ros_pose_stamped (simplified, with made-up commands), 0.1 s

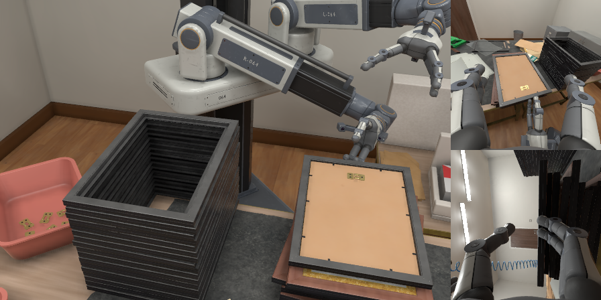R 568 -45 159, 45 -88 16, 8 -13 -99, 35, tips 0 -27 145, 12 26 146, -12 26 146. L 599 21 339, 37 -87 -33, -90 -42 9, 126, tips 0 75 145, 12 -74 147, -12 -74 147. Camera 1159 -736 730, -72 42 -56, 50 86 -1
right_pose: {position: {x: 0.5685, y: -0.0454, z: 0.1588}, orientation: {x: -0.149, y: 0.632, z: -0.738, w: 0.182}}
right_gripper: {position: 0.0354}
right_thumb: {thumb_x: 0.0000, thumb_y: -0.0266, thumb_z: 0.1451}
right_index: {index_x: 0.0115, index_y: 0.0258, index_z: 0.1463}
right_middle: {middle_x: -0.0115, middle_y: 0.0261, middle_z: 0.1459}
left_pose: {position: {x: 0.5988, y: 0.0206, z: 0.3386}, orientation: {x: 0.701, y: -0.417, z: 0.468, w: 0.339}}
left_gripper: {position: 0.1261}
left_thumb: {thumb_x: 0.0000, thumb_y: 0.0752, thumb_z: 0.1454}
left_index: {index_x: 0.0115, index_y: -0.0741, index_z: 0.1465}
left_middle: {middle_x: -0.0115, middle_y: -0.0741, middle_z: 0.1465}

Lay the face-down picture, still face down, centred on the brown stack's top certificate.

right_pose: {position: {x: 0.5822, y: -0.0584, z: 0.1586}, orientation: {x: -0.149, y: 0.632, z: -0.738, w: 0.183}}
right_gripper: {position: 0.0358}
right_thumb: {thumb_x: 0.0000, thumb_y: -0.0265, thumb_z: 0.1456}
right_index: {index_x: 0.0115, index_y: 0.0263, index_z: 0.1464}
right_middle: {middle_x: -0.0115, middle_y: 0.0263, middle_z: 0.1460}
left_pose: {position: {x: 0.5988, y: 0.0205, z: 0.3386}, orientation: {x: 0.701, y: -0.417, z: 0.468, w: 0.339}}
